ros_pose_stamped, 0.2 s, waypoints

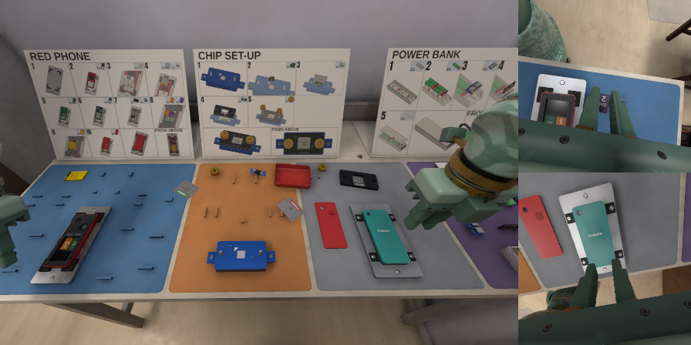R 360 -289 114, 0 0 -100, 2 -100 0, 21. L 312 475 61, -50 3 -87, 6 100 1, 14. Base. Head 0 48. Camera 174 0 451, 67 0 -74, 0 -100 0
right_pose: {position: {x: 0.3605, y: -0.2888, z: 0.1140}, orientation: {x: -1.000, y: -0.008, z: -0.002, w: 0.002}}
right_gripper: {position: 0.0209}
left_pose: {position: {x: 0.3121, y: 0.4746, z: 0.0615}, orientation: {x: -0.028, y: -0.966, z: -0.010, w: 0.257}}
left_gripper: {position: 0.0143}
base: {forward: 0.0000, left: 0.0000, turn_left: 0.000}
head: {pan: 0.002, tilt: 0.832}

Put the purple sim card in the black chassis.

right_pose: {position: {x: 0.3605, y: -0.2891, z: 0.1139}, orientation: {x: -1.000, y: -0.008, z: -0.002, w: 0.002}}
left_pose: {position: {x: 0.3394, y: 0.4331, z: 0.0613}, orientation: {x: -0.044, y: -0.954, z: -0.016, w: 0.297}}
left_gripper: {position: 0.0131}
base: {forward: 0.0000, left: -0.0001, turn_left: 0.000}
